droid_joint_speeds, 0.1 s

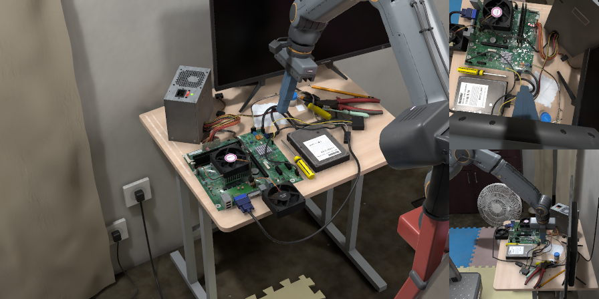R joints 6 42 91 19 49 74, 749 -15 68, 1 26 -97, 100 -5 -1, 0. Torso joints 456. Camera -564 814 1312, 67 -33 -67, -48 -88 -4

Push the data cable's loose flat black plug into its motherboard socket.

[0.05, 0.10, 0.04, 0.23, -0.11, -0.24, 0.99, 0.000]
